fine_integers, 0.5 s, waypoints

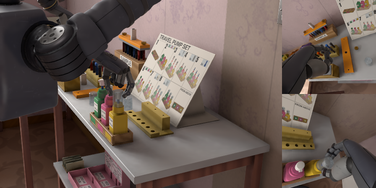R 347 -85 983, 1 -1 -100, 61 -79 1, 29, tips 16 25 125, 24 69 125, 6 70 125, -10 43 56, -22 42 51. L 441 331 1073, 0 0 -100, -100 -8 0, 0, tips 33 -78 95, 29 -110 121, 5 -41 64, -10 -38 59, -22 -37 55. Base. Camera -430 -1013 1413, 65 68 -34, 73 -68 1
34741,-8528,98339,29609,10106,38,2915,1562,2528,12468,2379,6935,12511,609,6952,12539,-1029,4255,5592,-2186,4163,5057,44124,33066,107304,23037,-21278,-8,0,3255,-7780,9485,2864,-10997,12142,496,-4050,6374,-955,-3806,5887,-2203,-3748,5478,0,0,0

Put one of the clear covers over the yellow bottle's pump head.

34743,-8531,98293,29616,10106,32,4462,1558,1690,12467,2376,7628,12523,644,7717,12545,-1029,4205,5942,-2186,4063,5407,44131,33050,107313,23039,-21279,-9,0,3309,-7849,9468,2862,-10970,12129,497,-4052,6365,-964,-3760,5899,-2166,-3766,5518,-18,0,-1
